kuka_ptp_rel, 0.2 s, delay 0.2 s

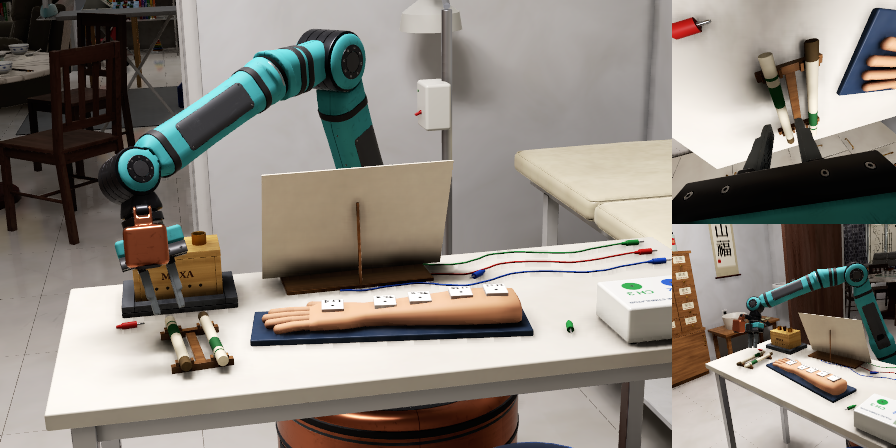R joints 27 14 94 28 68 -63, 773 -251 80, 29 34 -90, -48 86 17, 30. Camera 2256 375 698, -93 -21 -30, -21 98 -3

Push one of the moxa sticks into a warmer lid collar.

; hold
